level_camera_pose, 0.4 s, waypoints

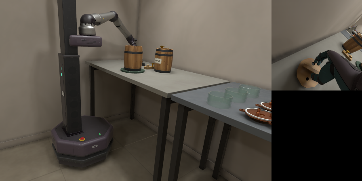R 40 211 2004, 5 100 9, 86 0 -51, 34, tips 15 22 124, 24 72 125, 6 72 125, -10 40 66, -22 39 59. Base. Camera 1073, 2 29 96, 100 -6 0
R510553751505600509586500449034t500500500i500500500m500500500r500500500l500500500 B500500500

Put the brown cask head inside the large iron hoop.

R510553751505599509586501449034r500500499
